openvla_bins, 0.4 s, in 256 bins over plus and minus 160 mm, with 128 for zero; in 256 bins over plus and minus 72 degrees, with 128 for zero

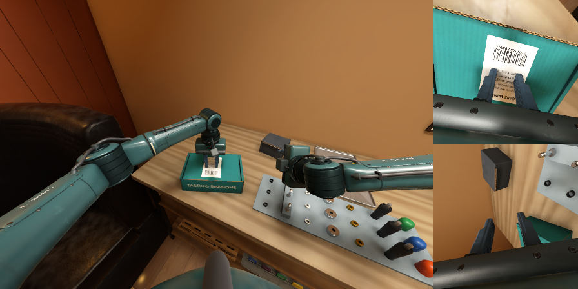R 219 50 491, 5 -8 100, -4 100 8, 40. L -21 83 604, 1 80 60, -100 -2 4, 30. Base. Camera 513, 0 -81 -59

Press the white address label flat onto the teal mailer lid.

128 128 128 128 128 128 93 127 140 115 127 128 128 71 128 128 128
